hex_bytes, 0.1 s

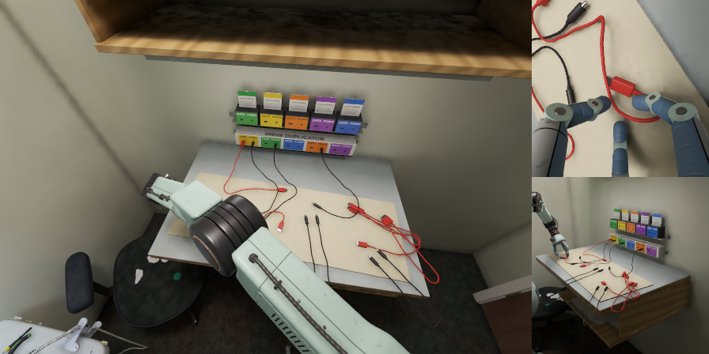R -175 709 394, 49 86 10, -84 50 -18, 31, tips 0 -22 146, 22 12 146, -21 12 146. Base. Head 8 50. Camera 1555, 0 77 64, 100 0 0

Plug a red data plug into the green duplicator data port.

8007FF7FB800800800F6080082E7E77C27DC7DD8387E07DD800800800800800
